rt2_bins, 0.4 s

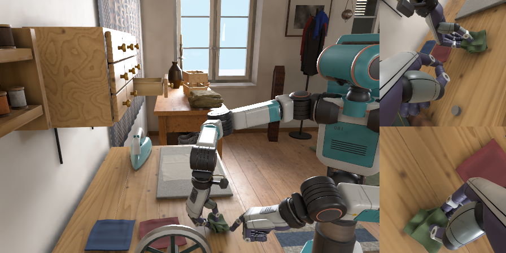R 590 -272 30, -53 23 -82, 75 -33 -57, 14, tips 18 32 122, 21 61 123, 4 61 123, -12 63 119, -27 77 107. L 650 -99 89, 9 -13 -99, -17 97 -14, 0, tips 33 -78 94, 29 -110 116, 5 -29 74, -8 -26 69, -19 -28 64. Camera 1149 123 570, -72 -62 -31, -65 76 0

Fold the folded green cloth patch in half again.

0 132 126 123 104 73 132 220 128 128 128 128 128 128 128 128 128 128 128 128 128 128 128 128 128 128 128 128 128 255 128 128 128 128 128 128 128 128 128 128 128 128 128 128 128
